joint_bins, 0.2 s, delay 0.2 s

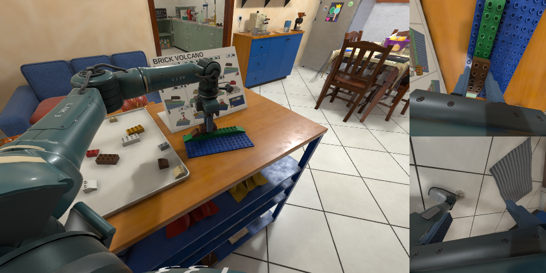R joints 28 51 -123 86 -126 31 -67, 6 -339 481, -43 0 -90, -69 -64 33, 110. L joints 92 42 -93 71 -88 88 -17, 569 299 920, 1 0 -100, -71 -71 -1, 30. Torso joints 353. Base. Head 30 39. Camera 104 43 1293, 67 39 -63, 50 -86 0

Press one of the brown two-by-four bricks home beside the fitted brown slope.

128 128 128 128 128 128 128 255 126 128 128 128 127 126 128 0 128 128 128 128 128 128
